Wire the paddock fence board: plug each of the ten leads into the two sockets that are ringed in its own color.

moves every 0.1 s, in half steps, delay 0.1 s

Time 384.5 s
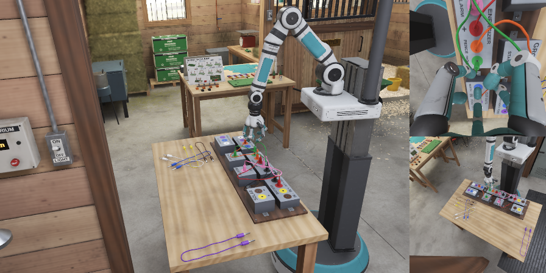C525 R559686633500600500427500569040t500478642i526492608m518525647r482525647l474492608e598530635

Rt500496502
Rt500493504
hold
R503500501t500496503
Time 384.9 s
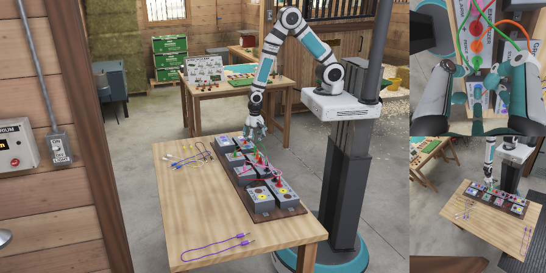C525 R559686633500600500427500569045t500471645i526492608m518525647r482525647l474492608e598529635

R503520501
R501542502
R501544502
R501532502
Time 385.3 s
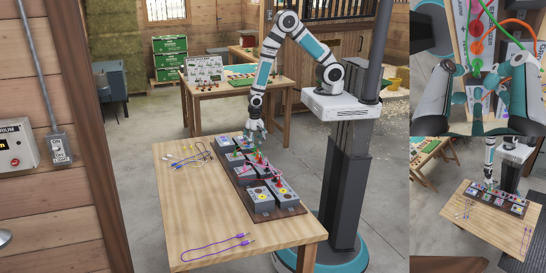C525 R559693633500600500427500569046t500470647i526492608m518525647r482525647l474492608e592535635

R503516503
hold
hold
hold
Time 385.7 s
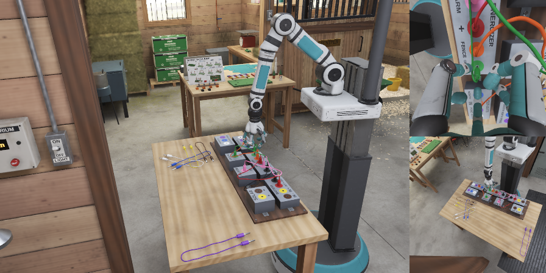C525 R559696633500600500427500569046t500469647i526492608m518525647r482525647l474492608e591536635

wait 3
R501498502
hold
hold
R501500502t500508500m495493500r505493500
Rt500512502m495493501r505493501
Rt500512502m495493501r505493501
Rt500515499m495493500r505493500
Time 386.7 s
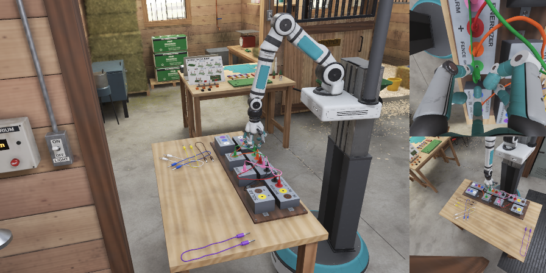C525 R559696633500600500427500569036t500475648i526492608m515521647r485521647l474492608e591536635

Rm495493500r505493500
Rm494492499r505493500
Rm494491498r506492498
Rm493490496r507490496
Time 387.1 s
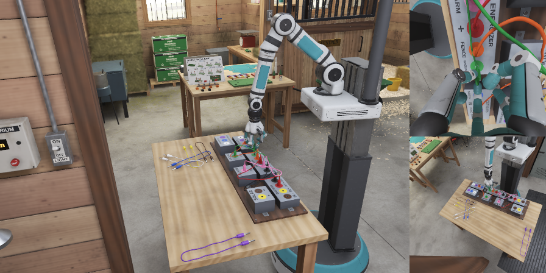C525 R559696633500600500427500568015t500487648i526492608m510514648r490514648l474492608e591536634

Rr508489495
Rm492491495r508490495
Rm490489493r509490494
Rt500506498m489490492r511490492
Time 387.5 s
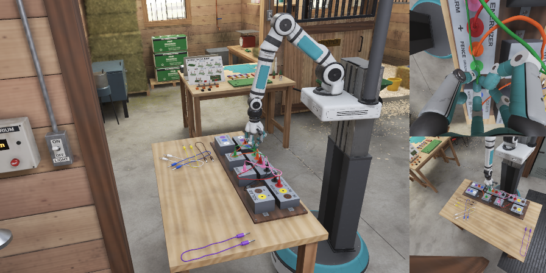C525 R558696633500600500427500569004t500487648i526492608m506506646r493507647l474492608e591536635

Rt500509496m487490490r513489490
Rt500512494m487492490r515489488
Rt500515491m487494491r516490488
R501502502
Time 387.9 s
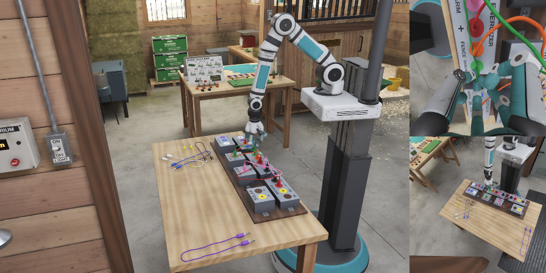C525 R559696633500600500427500569000t500487648i526492608m504503645r495505646l474492608e591536635

R501506502t500505498m498501499r502499498
R503512501t500506497m498500499
R503518501t500507496r503497497
R503522501t500509495m496498497r506494495
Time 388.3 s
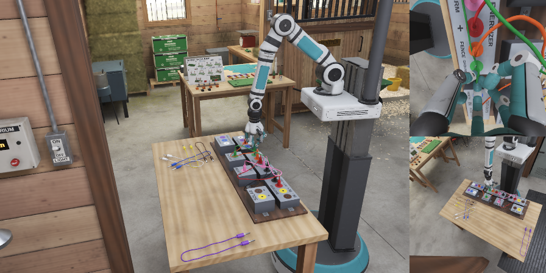C525 R559697633500600500427500569002t500489647i526492608m505505646r495507646l474492608e589538634

R503522503t500509495m495497496r508491493
R503526503t500510495m493496495r509489491
R503530503t500511495m491495494r510488491
R503530503t500512495m493496496
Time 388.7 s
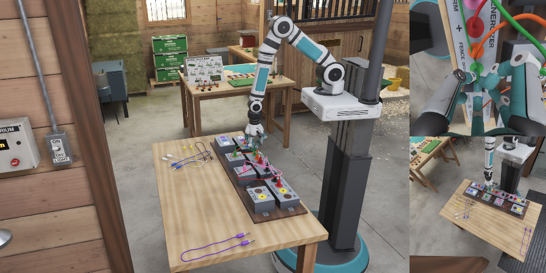C525 R558700633500600500427500568001t500489647i526492608m505505645r495506645l474492608e587540634

R503524503t500501500m498499499r502496498
R503518503t500502499r504494497
R502506504m496497498r506491496
R503498503t500504498r507490495
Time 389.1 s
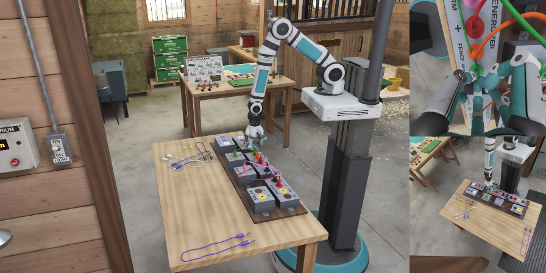C525 R558701633499600500427500569002t500489647i526492608m505505645r495506645l474492608e587541634

R503494503t500506497m496499499r508489493
R503494503t500508496m496500499r506492494
Rt500510495m496500499r504496496
Rt500512494
Rt500514492r504497496
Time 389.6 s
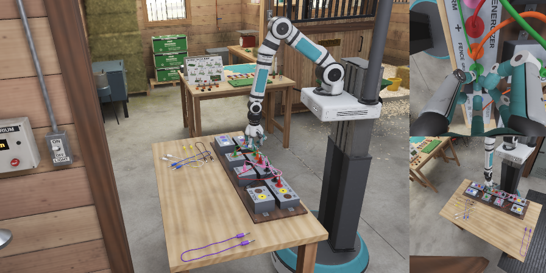C525 R558700633500600500427500569001t500488648i526492608m506504645r496505646l474492608e587540634

Rt500514492m495499497r504496495
Rt500490498m505507501r495507501
Rr494507501
Rt500489498m506507501r493506501
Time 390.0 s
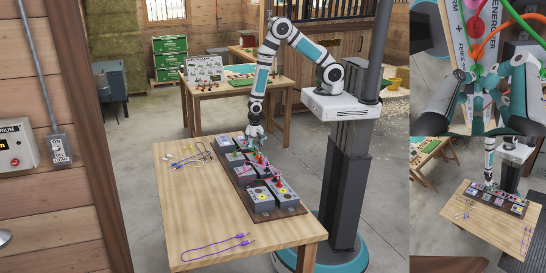C525 R559700633500600500427500568006t500487645i526492608m507507645r495509646l474492608e587540634

Rt500486499m505507500r494507500
Rt500487501m505508500r495507500
Rt500491502m504508500r495507500
Rt500497502m505509501r494509500
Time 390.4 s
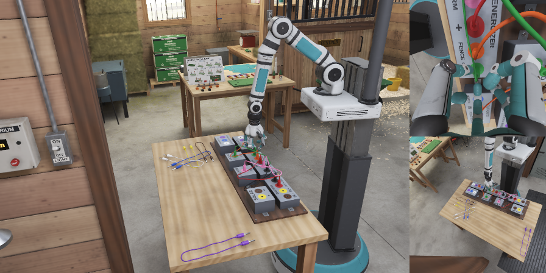C525 R558700633500600500427500569034t500469646i526492608m513517646r487518646l474492608e588540635

Rm505508501
hold
hold
R503466501
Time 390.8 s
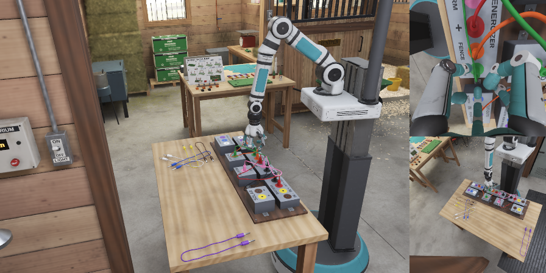C525 R558700633500600500427500569044t500469647i526492608m518524647r483524646l474492608e588540634

R503434501
R503420501
R503422501
R501422502
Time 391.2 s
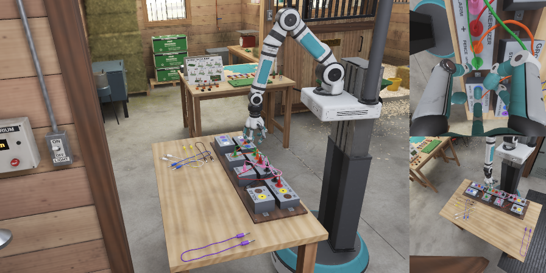C525 R559684633499600500427500568045t500469647i526492608m518525647r482525646l474492608e599528635

R501428502
R501456502
hold
R501500502
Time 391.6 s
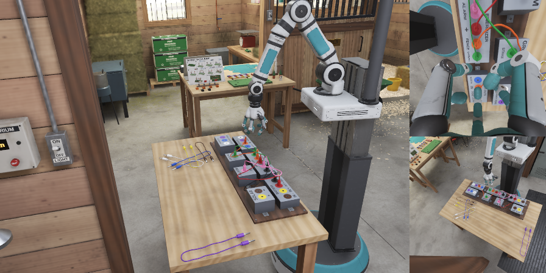C525 R559675633500600500427500569045t500469647i526492608m518525647r482525646l474492608e607523635

hold
Ri500500501r499500501l500500501
R503498503t500492503i506498513m505507502r495507503l494498513
Rt500472506i531490533m516522505r484522506l469490533
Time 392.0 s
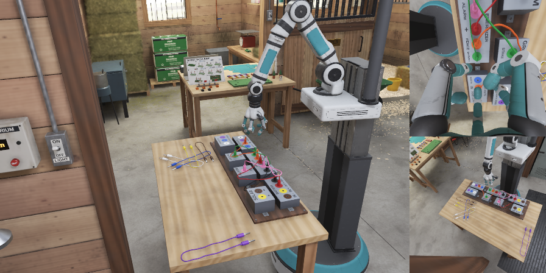C525 R559675633500600500427500569048t500468647i527492611m519526647r481526647l473492611e607523635

Rt500456503i562480533m525535503r473537503l438480533
Rt500451498i573476513m529541498r471540498l427476513
Rt500466495i558481492m522530495r478530495l442481492
Rt500482495i532489485r488516495l469490485
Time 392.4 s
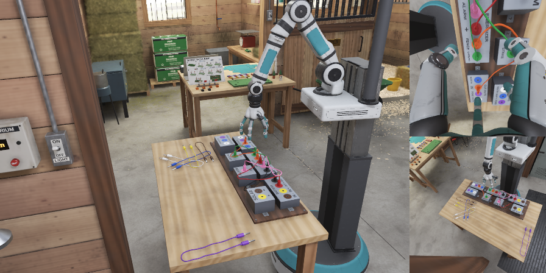C525 R559675633500600500427500569139t500421650i591471643m545562651r455562651l409471643e607523635

Ri514495489l486495489
hold
hold
R501484502i502499498
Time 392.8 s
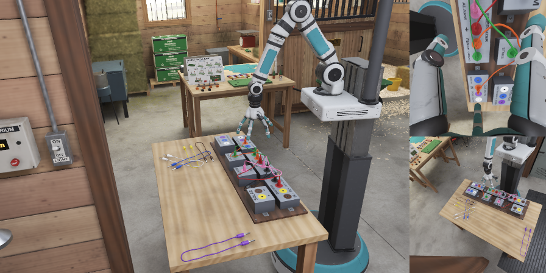C525 R559675633500600500427500569158t500410646i609464633m553572647r447573647l388463629e607523635

R501472502i502499498
R503478501
Ri504499496
hold
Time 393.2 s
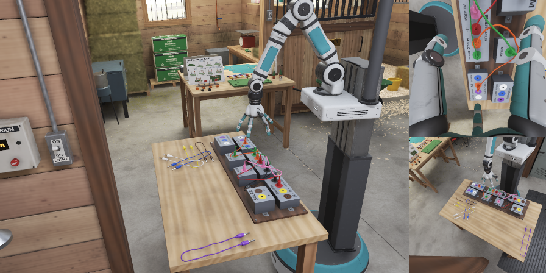C525 R559671633500600500427500569158t500410646i609464633m553572647r447573647l388463629e611521635

hold
Ri503499498 B501500500
R503498503 B507502500
Ri504499496 B517504500
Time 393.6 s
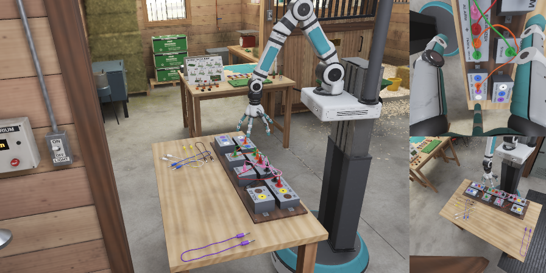C525 R558671633500600500427500569158t500410646i610464632m553572647r447573647l388463629e610521635

Ri503499498 B529507499
B537509499
B540510500
B537509500
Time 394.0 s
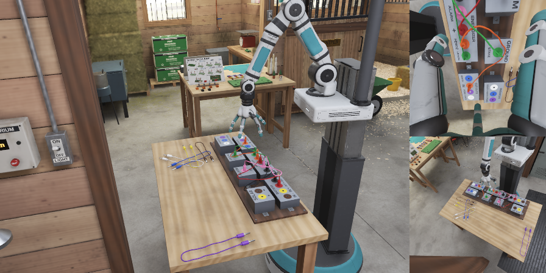C525 R543671629500600500427500569158t500410646i613463629m553572647r447573647l388463629e595521631

B530507499
B519504499
hold
hold
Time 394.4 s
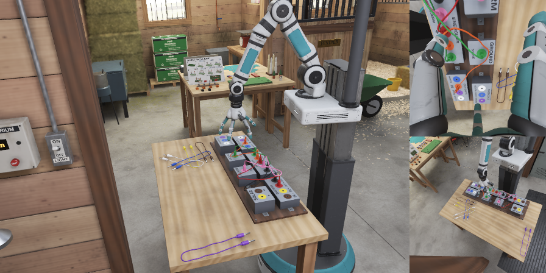C525 R533671626500600500427500569158t500410646i612464630m553572647r447573647l388463629e586520629

hold
hold
hold
hold
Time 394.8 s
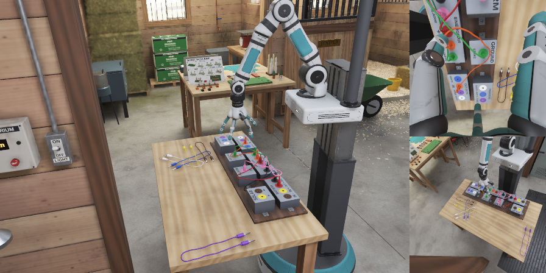C525 R535671627500600500427500569158t500410646i612464630m553572647r447573647l388463629e587521629

hold
hold
R502496504500502500500t500501500
R494482507500516500500t500505500m498497500r502497500
